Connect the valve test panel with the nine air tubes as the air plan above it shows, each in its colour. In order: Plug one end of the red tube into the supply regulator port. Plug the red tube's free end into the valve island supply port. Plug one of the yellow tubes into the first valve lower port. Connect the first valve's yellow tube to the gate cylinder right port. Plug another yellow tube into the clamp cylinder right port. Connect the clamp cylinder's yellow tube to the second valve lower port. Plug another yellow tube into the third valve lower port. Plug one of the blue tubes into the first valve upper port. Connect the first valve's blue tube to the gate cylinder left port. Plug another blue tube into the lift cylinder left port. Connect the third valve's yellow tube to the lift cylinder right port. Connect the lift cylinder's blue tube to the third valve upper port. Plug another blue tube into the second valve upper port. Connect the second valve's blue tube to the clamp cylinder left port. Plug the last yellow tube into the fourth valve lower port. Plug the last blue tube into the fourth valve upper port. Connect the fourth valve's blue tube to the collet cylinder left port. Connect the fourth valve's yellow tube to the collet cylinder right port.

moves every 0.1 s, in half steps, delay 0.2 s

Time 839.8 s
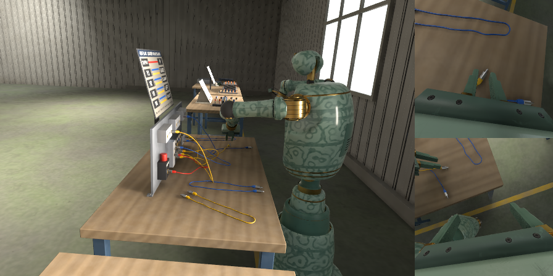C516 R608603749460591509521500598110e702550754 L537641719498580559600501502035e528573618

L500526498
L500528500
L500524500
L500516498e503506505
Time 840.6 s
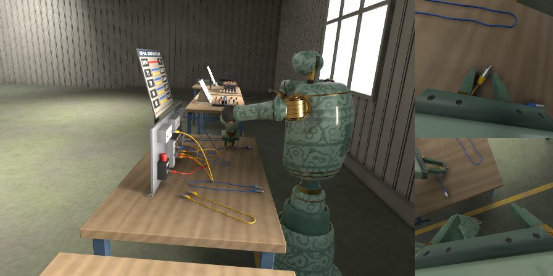C516 R608603749460591509521500598110e702550754 L537650719498580560600500503036e529579619

hold
L500504500498500500465
hold
hold
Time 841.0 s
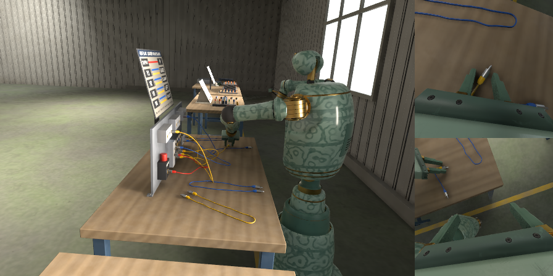C516 R608603749460591509521500598110e702550754 L537650719498579561600500503035e529579618

L502504500
hold
L503498495
L503488488
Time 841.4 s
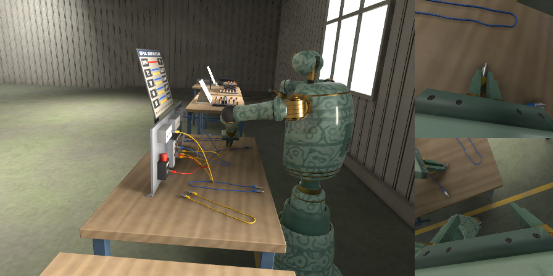C516 R608603749460591509521500598110e702550754 L537650719498580560600500503013e529579619

L500472480500498500500
L496458472502496500500
L486452472500490500500
L475452476500482500500
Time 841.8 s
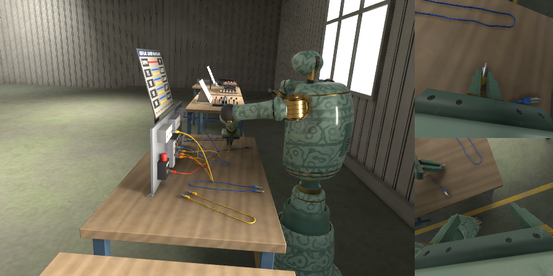C516 R608603750460591509521500598110e702550754 L537646715497580560600501504012e527577616

L463454480500472500500
L455454482498466500500e492466488
L453456482498464500500e495464495
L451456481500462500500
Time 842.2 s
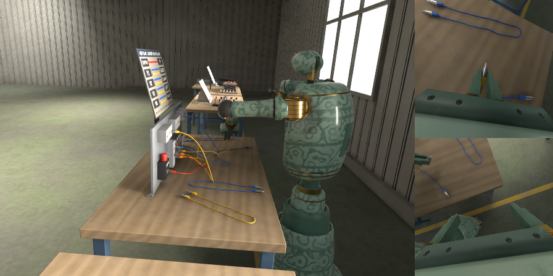C516 R608603749460591509521500598110e702550754 L532637711489579560598500517012e524571610

L451456481500462502500
L452454483498462500500
L453454482498462500500
L453454482500462500500
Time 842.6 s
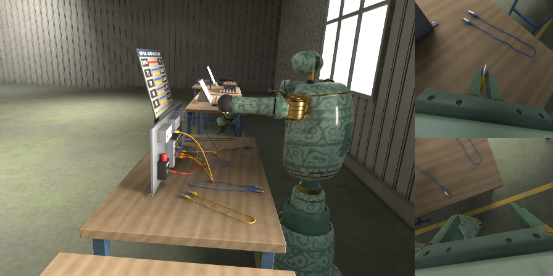C516 R608603749460591509521500598110e702550754 L520626706471580553588500548012e523564608

L453456482500462500500
L453456480498464500500
L453456480498464502500
L453456480498462502500
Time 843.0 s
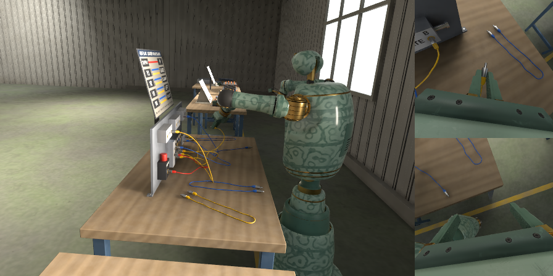C516 R608603749460591509521500598110e702550754 L509616702458580542571500571012e523558608

L453456480500462500500
L453454480500462500500e511464515
L456454478500462500500
L458454478500464500500
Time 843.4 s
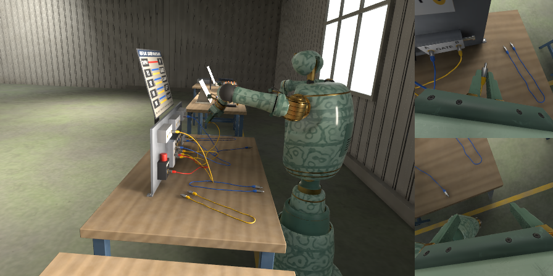C516 R608603749460591509521500598110e702550754 L499606697448580528548500588012e525551610

L456454478500464500500
L455458480498464500500
L457468482498470500500
L462480488500478500500
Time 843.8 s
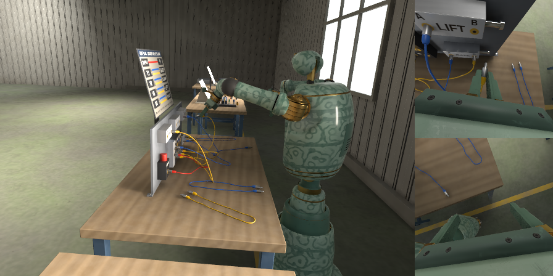C516 R608603749460591509521500598110e702550754 L489596693442581513521500598012e527545613

L469492493500486502500
L480502498
hold
L498500500
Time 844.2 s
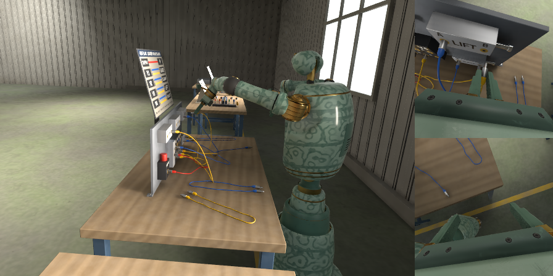C516 R608603749460591509521500598110e702550754 L481593691441581503506501600013e530544618

hold
hold
L493498494500500498500
L484498488
L478500489503498497500
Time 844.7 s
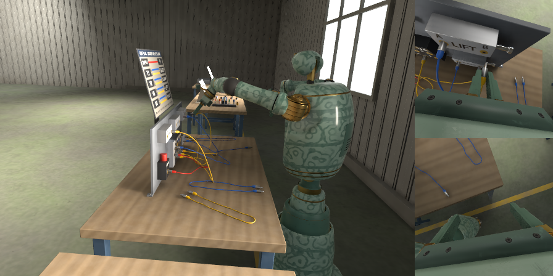C516 R608603749460591509521500598110e702550754 L480593691441581503507501600012e530544618

L475500493
L476500497
L478500499
L482498500
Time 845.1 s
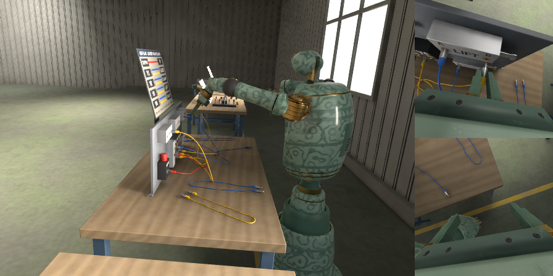C516 R608603749460591509521500598110e702550754 L476593689443582504506499600012e529546618

L482498500
L478498499500500502500
L476498499
L476498499
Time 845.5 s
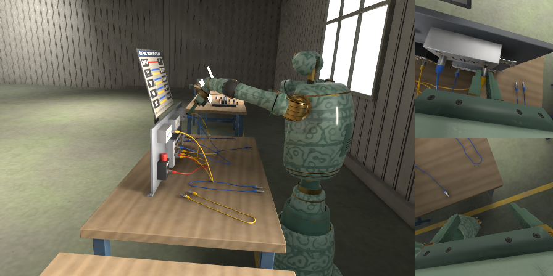C516 R609603749460591509521500598110e702550754 L472593689444583504506500600012e529547619

L484500500
L494500499
L500500498
L502500498
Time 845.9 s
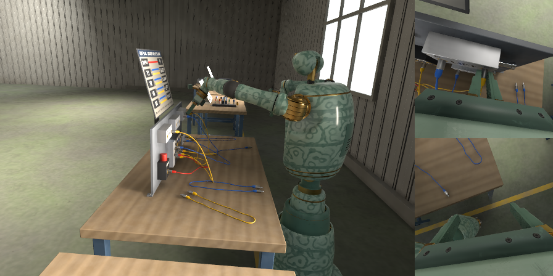C516 R609603749460591509521500598110e702550754 L470593689444583503506500600013e530548621

hold
hold
hold
L502500498500500500510
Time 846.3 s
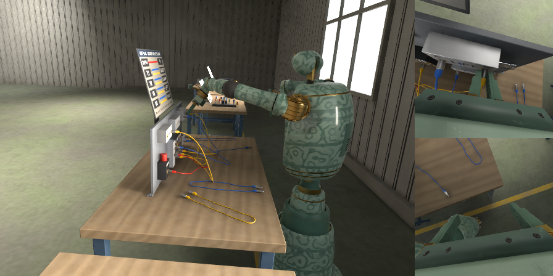C516 R608603749460591509521500598110e702550754 L470593689443582504506500600012e529548620

hold
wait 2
L500498500
hold
L500500500
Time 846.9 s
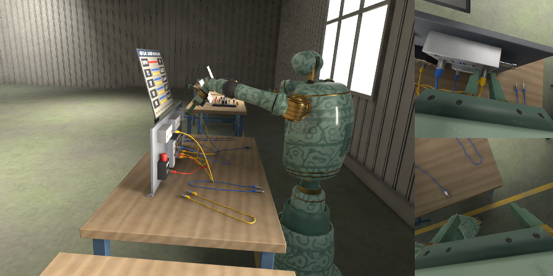C516 R608603749460591509521500598110e702550754 L471594689443582504506500600022e529548619

L500500500500500502478
hold
L500498498
hold
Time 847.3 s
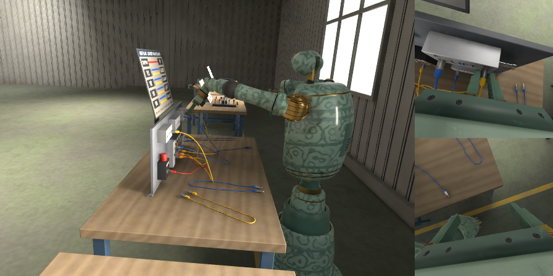C516 R608603749460591509521500598110e702550754 L470594689442582503506500600013e529548620

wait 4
L500496498
hold
L500496498500500500500
hold
hold
L496496499
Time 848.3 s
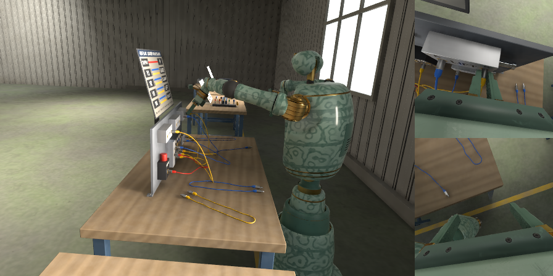C516 R608603750460591509521500598110e702550754 L470594689443582504506500600012e529548620

L490496498500500500500
L484498499
L478498499500500502500
L476498499499498504500
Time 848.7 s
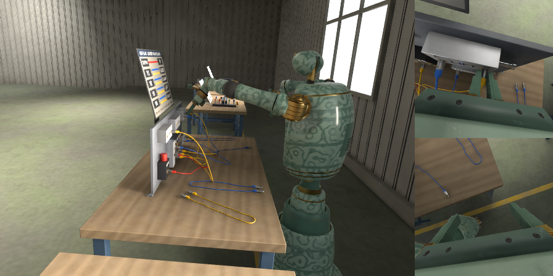C516 R609603749460591509521500598110e702550754 L470594689444583504507500600012e530548620

L477498501
hold
L482500498503502507500
L482500498501502504500
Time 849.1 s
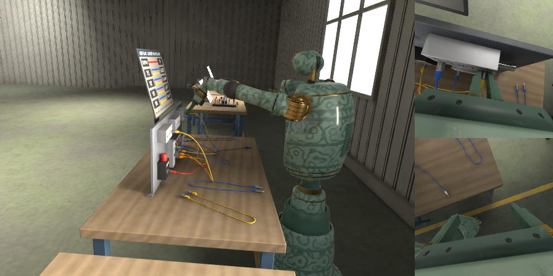C516 R609603749460591509521500598110e702550754 L469593689445583503506501600013e531549622

L480498498500502502500
L482498500502502500500
L482498500502500502500
L484500499
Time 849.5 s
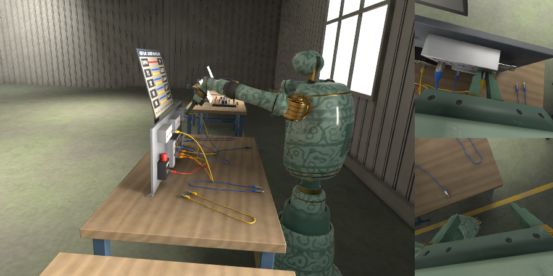C516 R609603749460591509521500598110e702550754 L469593689445583503507501600012e530549622

L488500499
L494500499
L502500498
L503500497
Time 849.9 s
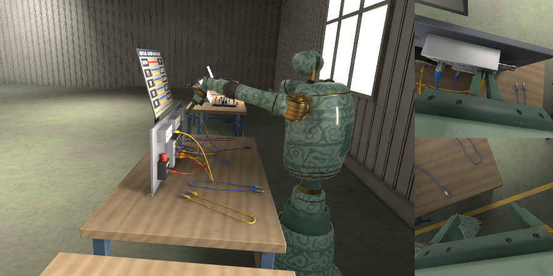C516 R609603749460591509521500598110e702550754 L469593689445584503507501600012e530549622

hold
hold
hold
L502500498500498500513
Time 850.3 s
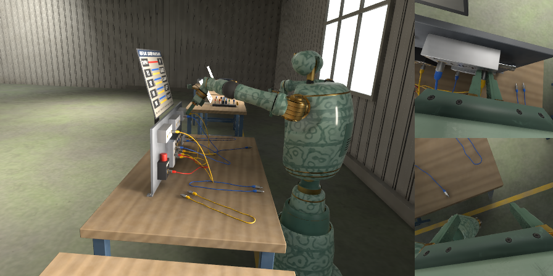C516 R608603750460591508521500598110e702550754 L469593689444583504507500600012e529548620

hold
hold
L502498498
L502498498
L508492500
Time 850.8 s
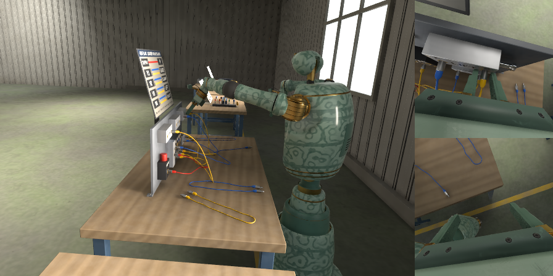C516 R608603749460591509521500598110e702550754 L470594689444583504506500600025e529548620

L515484499
L525472497
L537466498498504500500e501468484
L543472501500510500500e498468479
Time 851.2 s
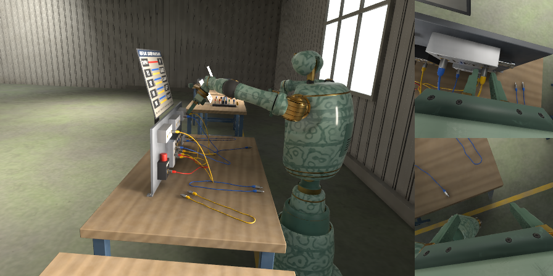C516 R608603749460591509521500598110e702550754 L472591688444583504506500600025e529547619

L540486503500516500500
L540502507500524498500
L539516510500532498500
L540522515500536500500
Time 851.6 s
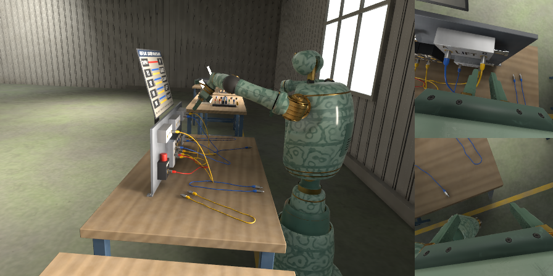C516 R608603749460591509521500598110e702550754 L481587689444582509516500599025e529541615

L540524515500538500500
L540524513500538500500
L541524511500536498500
L540524513500536498500
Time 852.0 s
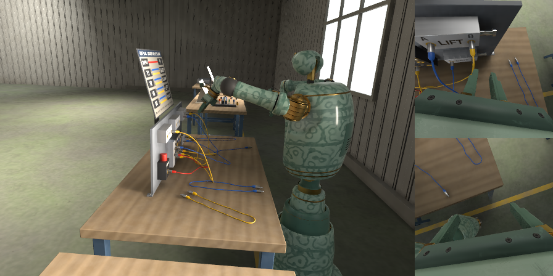C516 R608603749460591508521500598110e702550754 L489592692448582524542500591025e526544608

L540524513500538500500
L542524513500538500500
L543524511500536500500
L543524511500536500500
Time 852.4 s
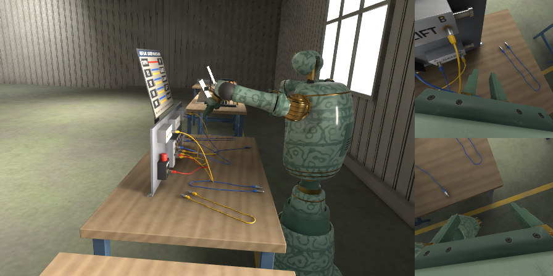C516 R608603749460591508521500598110e702550754 L498597695457582537566501575025e523548603

L543522511500538498500
L543524511500538498500
L541524511502536500500
L543524509500536500500
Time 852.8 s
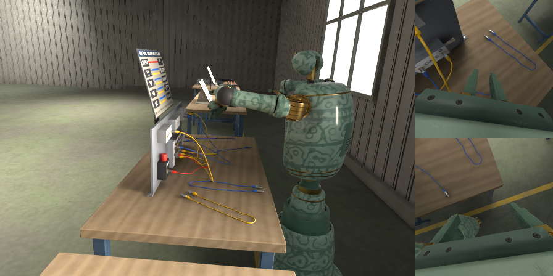C516 R608603749460591509521500598110e702550754 L508602698470583547585500553025e522554600

L543522509500536500500
L543522509500536498500e498518498
L543524509500538498500
L543524509500538500500
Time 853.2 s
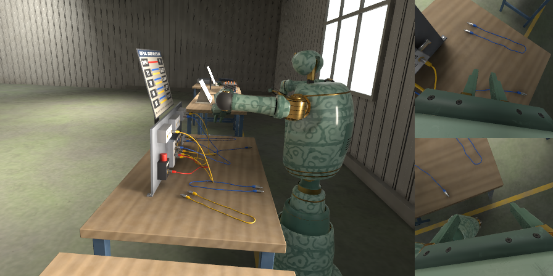C516 R608603749460591509521500598110e702550754 L517608700484582554596501528025e521560598

L543524509502536500500
L543522507502536500500
L543522507500538498500
L543524507500538498500
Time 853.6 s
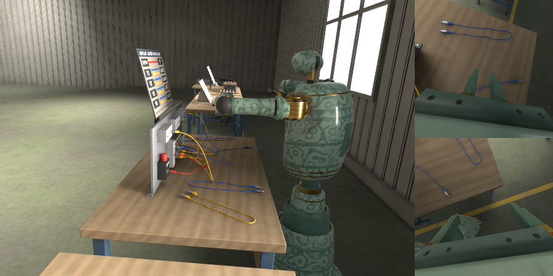C516 R608603749460591509521500598110e702550754 L526613703500582557600501500025e521565599

L541524507500536500500
L541524507500536500500
L543524507500536500500
L542524505500536500500
